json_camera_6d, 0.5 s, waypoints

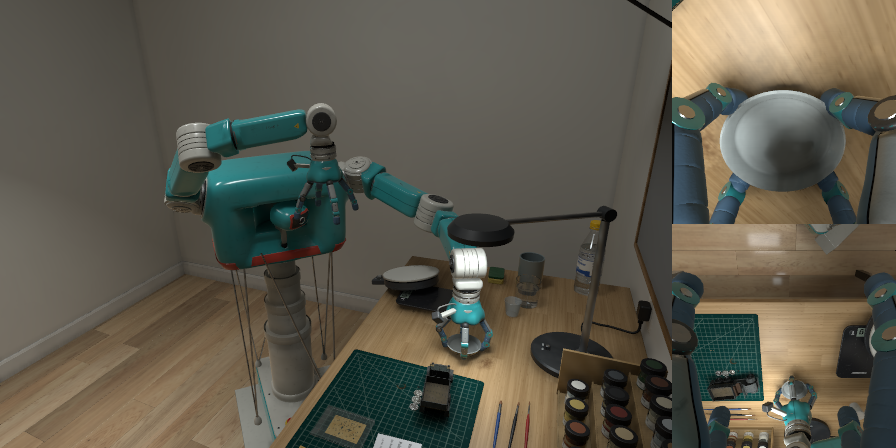R -22 -32 1047, 5 93 35, 95 -16 29, 126, tips 0 -73 123, 72 0 123, 0 72 123, -72 0 123. L 304 288 1043, 5 94 34, -97 -4 25, 67, tips 0 40 123, 40 0 123, 0 -40 123, -40 0 123. Camera 666, -5 -94 -35
{"right": {"position": [-0.022, -0.032, 1.047], "rotation": [-0.323, -0.319, 0.891, 0.945, -0.159, 0.285], "gripper": 0.126, "thumb": [0.000, -0.073, 0.123], "index": [0.072, 0.000, 0.123], "middle": [0.000, 0.072, 0.123], "ring": [-0.072, 0.000, 0.123]}, "left": {"position": [0.304, 0.288, 1.043], "rotation": [-0.245, 0.344, -0.906, -0.968, -0.036, 0.248], "gripper": 0.067, "thumb": [0.000, 0.040, 0.123], "index": [0.040, 0.000, 0.123], "middle": [0.000, -0.040, 0.123], "ring": [-0.040, 0.000, 0.123]}}

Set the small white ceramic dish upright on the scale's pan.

{"right": {"position": [-0.004, -0.013, 1.066], "rotation": [-0.271, -0.340, 0.901, 0.952, -0.236, 0.197], "gripper": 0.126, "thumb": [0.000, -0.073, 0.123], "index": [0.072, 0.000, 0.123], "middle": [0.000, 0.072, 0.123], "ring": [-0.072, 0.000, 0.123]}, "left": {"position": [0.299, 0.242, 1.066], "rotation": [-0.262, 0.343, -0.902, -0.964, -0.042, 0.264], "gripper": 0.052, "thumb": [0.000, 0.029, 0.120], "index": [0.020, 0.000, 0.118], "middle": [0.000, -0.020, 0.117], "ring": [-0.018, 0.000, 0.117]}}
